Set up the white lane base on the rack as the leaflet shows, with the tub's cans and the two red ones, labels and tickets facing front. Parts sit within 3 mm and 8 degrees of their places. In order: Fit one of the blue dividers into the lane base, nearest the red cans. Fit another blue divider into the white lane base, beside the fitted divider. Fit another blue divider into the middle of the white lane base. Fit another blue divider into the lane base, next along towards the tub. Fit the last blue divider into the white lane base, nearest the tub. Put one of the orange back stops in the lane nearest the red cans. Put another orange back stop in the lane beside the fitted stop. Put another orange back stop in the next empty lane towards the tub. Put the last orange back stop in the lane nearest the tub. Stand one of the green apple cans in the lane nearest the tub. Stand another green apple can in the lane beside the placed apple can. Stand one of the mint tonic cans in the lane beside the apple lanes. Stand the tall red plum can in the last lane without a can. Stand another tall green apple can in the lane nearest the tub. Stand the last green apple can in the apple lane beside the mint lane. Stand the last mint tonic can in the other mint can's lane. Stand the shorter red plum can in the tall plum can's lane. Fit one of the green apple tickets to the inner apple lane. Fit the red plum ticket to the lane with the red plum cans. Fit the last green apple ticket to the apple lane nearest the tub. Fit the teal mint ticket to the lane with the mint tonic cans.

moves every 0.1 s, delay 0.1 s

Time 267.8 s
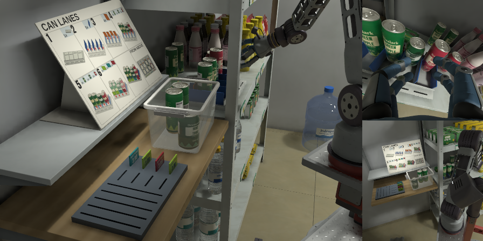C526 R557612623424552540515454588050t518467647i518532646m482532646r482468646e625509532

R515487435516504472500
R513484437512500470500
R509485437509498470500
R505487437506497471500
R502492435503495473500
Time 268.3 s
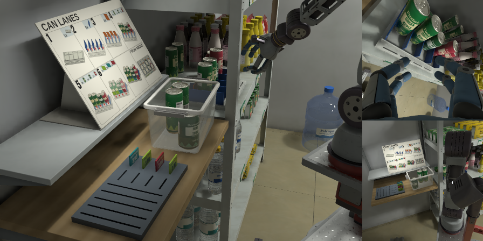C526 R563606594453568556493434574052t518466647i518534647m482534647r482466646e639506501

R499497432500492476500
R496500432497488480500
R489500434494485484500
R477497438491482487500
R463493447491480489500
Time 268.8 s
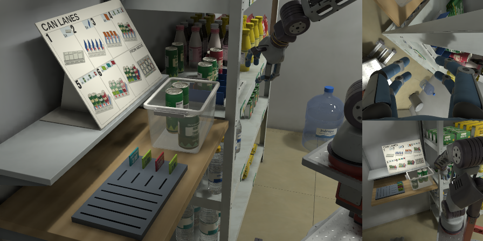C526 R563605557474583549454444569052t518466647i518534647m482534647r482466646e657508499

R448489461491478491500
R437488477492479493500
R431489493492481495500
R428492505493482496500
R428495514494483496500
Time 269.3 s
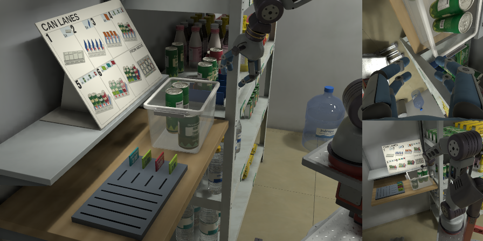C526 R536600543473592528425462555052t518466647i518534647m482534647r482466646e633506506

R429500516495483497500
R432506517495483497500
R440510515495484497500
R453513512496486497500
R470510507497490499500
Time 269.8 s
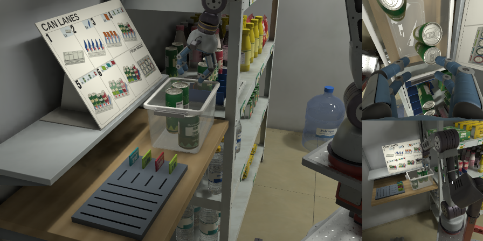C526 R506601549475596513411472536052t518466647i518534647m482534647r482466646e606510515

R486506504
hold
R500500500
hold
R500501500
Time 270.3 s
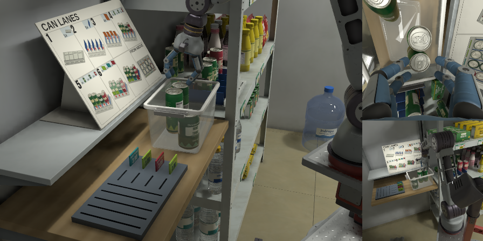C526 R498604551475596508408473529052t518466647i518534647m482534647r482466646e598513518

R500507500
R500513500
R500516500
R500514500
R500514500
